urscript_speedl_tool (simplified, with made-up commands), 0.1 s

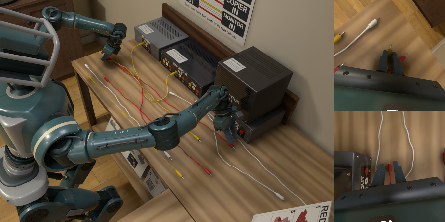R 277 935 721, 38 87 -32, -65 0 -76, 23. L -309 959 1260, -48 87 15, 29 -1 96, 11. Base. Camera 993, 1 73 68, 100 -2 0

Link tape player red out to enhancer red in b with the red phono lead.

right: speedl(in_tool([0.000, 0.000, 0.000, 0.00, 0.00, 0.00]), a=5)
right: rq_move(202)
left: speedl(in_tool([0.062, -0.007, -0.142, -0.30, 0.00, 0.47]), a=5)
left: rq_move(255)
set_base([0.000, 0.000, 0.00])
